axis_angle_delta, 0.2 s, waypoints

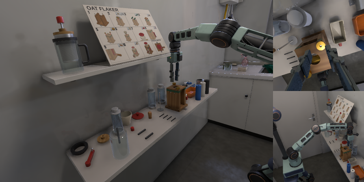R 675 -51 210, 1 4 -100, -10 -99 -4, 38. Base. Camera 136 790 480, 71 -62 -33, -68 -73 -11

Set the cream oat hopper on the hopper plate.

position: -3.3 2.6 1.6; rotation: 0.49 -0.42 0.77 10.9
base: 0.0 0.0 0.0
